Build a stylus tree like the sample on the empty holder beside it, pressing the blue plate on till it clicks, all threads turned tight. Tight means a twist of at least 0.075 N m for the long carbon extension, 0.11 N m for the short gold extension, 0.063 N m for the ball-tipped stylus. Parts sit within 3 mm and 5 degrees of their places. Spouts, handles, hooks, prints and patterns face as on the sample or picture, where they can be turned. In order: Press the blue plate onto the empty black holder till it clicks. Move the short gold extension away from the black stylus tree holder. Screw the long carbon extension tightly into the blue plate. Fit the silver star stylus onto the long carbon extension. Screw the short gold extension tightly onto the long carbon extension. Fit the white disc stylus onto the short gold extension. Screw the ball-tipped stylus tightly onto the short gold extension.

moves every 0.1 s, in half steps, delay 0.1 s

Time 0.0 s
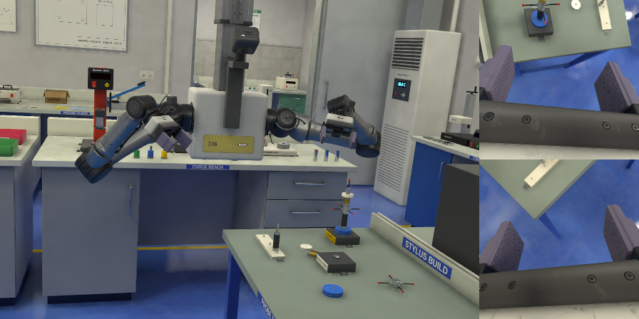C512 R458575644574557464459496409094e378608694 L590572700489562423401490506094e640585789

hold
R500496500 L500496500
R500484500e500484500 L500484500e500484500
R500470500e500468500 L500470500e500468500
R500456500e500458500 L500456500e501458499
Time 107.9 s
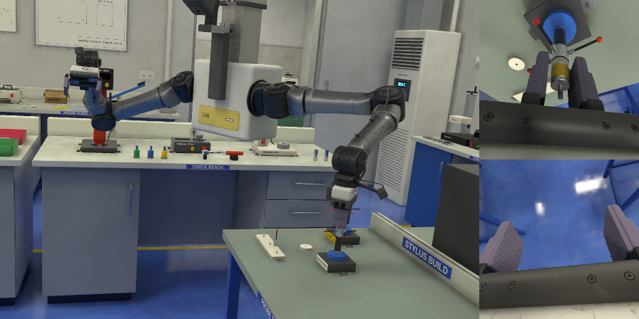C512 R366545694513557419402496482094e361578789 L578613598499600500458500409025e618532661

L500500500500388500500
L500500500500386500500
L500500500500386500500
L500500500500394500500
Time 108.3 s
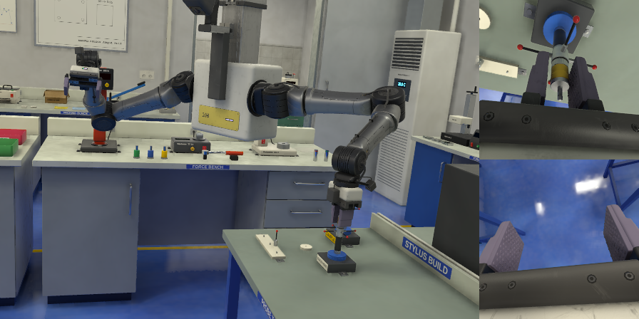C512 R366545694513557419402496482094e361578789 L578613598500600500547500412025e618533660

L500500500500434500500e500502500
L500500500501474501500
hold
L500500500500500500500
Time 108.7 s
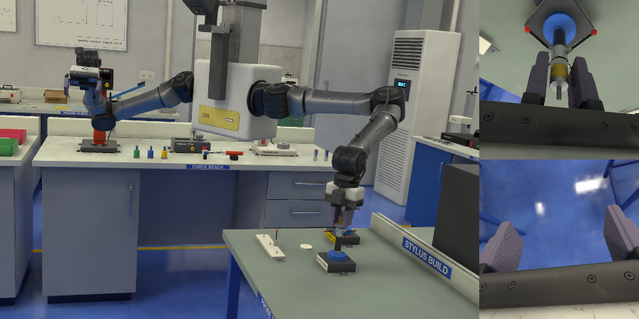C512 R366545694513557419402496482094e361578789 L578613598499600500578501438025e618533660

hold
L500500500500494500500
L500500500500456500500
L500500500500414500500e500502500
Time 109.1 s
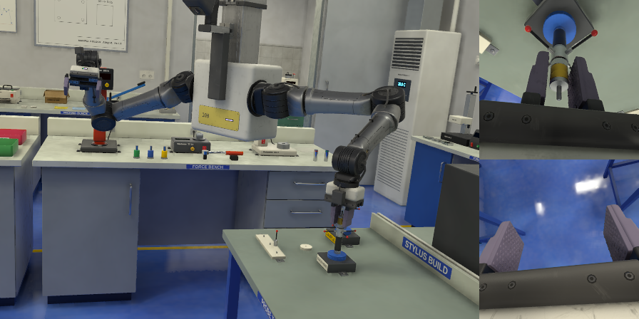C512 R366545694513557419402496482094e361578788 L578613598499600500581501442025e618533660

L500500500500392500500
L500500500501388499500
L500500500501386499500e501502501
L500500500500386500500
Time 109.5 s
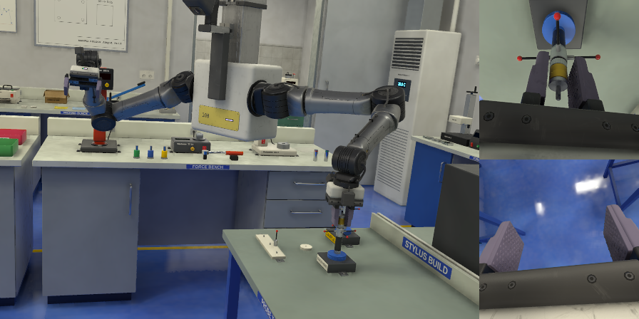C512 R366545694513557419402496482094e361578788 L578613598500600501599500515025e618532660

L500500500500388500500
L500500500500388500500e500502500
L500500500500388500500
L500500500500388500500
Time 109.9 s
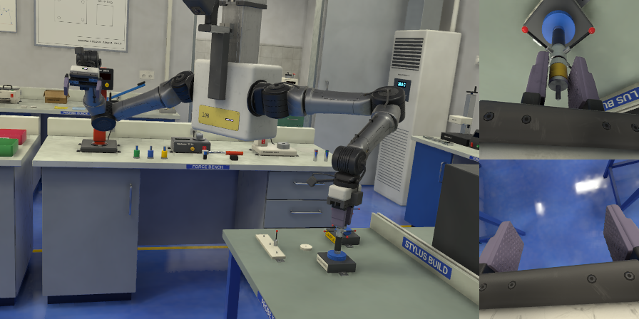C512 R366545694513557419402496482094e361578789 L578613598500600500557500583025e618533660

L500498500500388500500e500504500
L500500500500386500500
L500500500500386500500
L501500501500394500483
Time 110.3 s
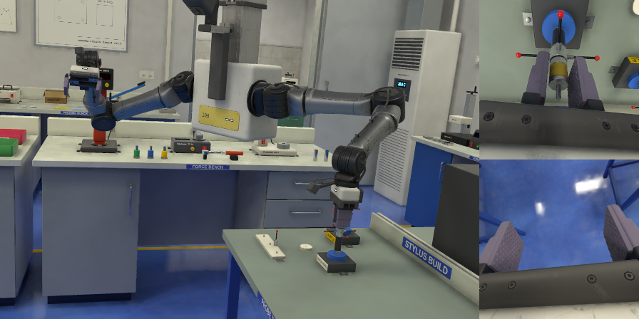C512 R366545694513557419402496482094e361578789 L578613598500600500488500599025e618533661

L500500500500432500500
L500500500500478500500
L500500500500538500500e501508501
L499500501500586500500
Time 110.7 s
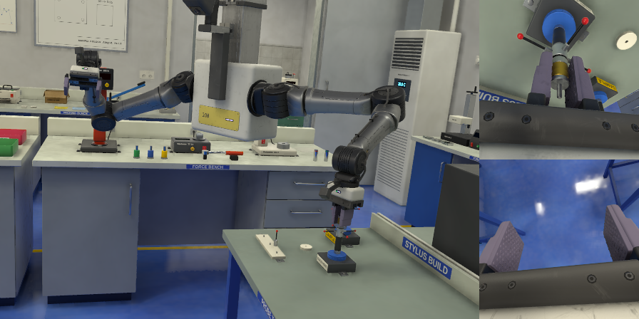C512 R366545694513557419402496482094e361578788 L578613598500600500444500583018e618532660

L499500501500610500500
L499500501500614500500
L499500501500614500500e500502500
L499500501500614500500
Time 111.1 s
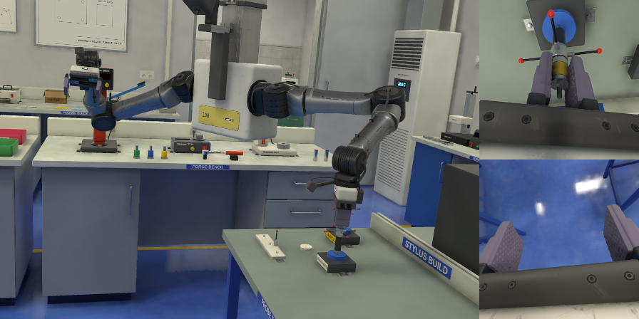C512 R366545694513557419402496482094e361577789 L578613598500600500508500600018e618532660

L499500501500612500500
L499500501500612500500e500502500
L499500504500614500500
L499500504500614500500
